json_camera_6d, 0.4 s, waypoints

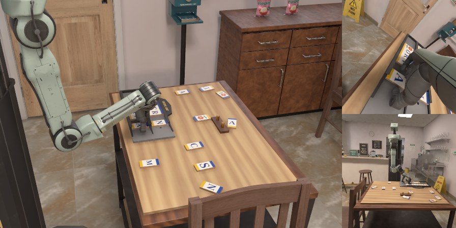R -134 52 1664, -2 85 53, -24 -52 82, 37, tips 21 18 132, 21 95 134, 8 52 89, -14 48 80. Base. Camera 944, 1 -85 -52
{"arm": {"position": [-0.134, 0.052, 1.664], "rotation": [-0.969, 0.115, -0.217, -0.245, -0.520, 0.818], "gripper": 0.037, "thumb": [0.021, 0.018, 0.132], "index": [0.021, 0.095, 0.134], "middle": [0.008, 0.052, 0.089], "ring": [-0.014, 0.048, 0.080]}, "base": [0.000, 0.000, 0.000]}

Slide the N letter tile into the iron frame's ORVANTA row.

{"arm": {"position": [-0.121, 0.039, 1.637], "rotation": [-0.971, 0.112, -0.210, -0.237, -0.527, 0.816], "gripper": 0.031, "thumb": [0.022, 0.021, 0.131], "index": [0.022, 0.091, 0.133], "middle": [0.008, 0.052, 0.089], "ring": [-0.014, 0.048, 0.080]}, "base": [0.000, 0.000, 0.001]}
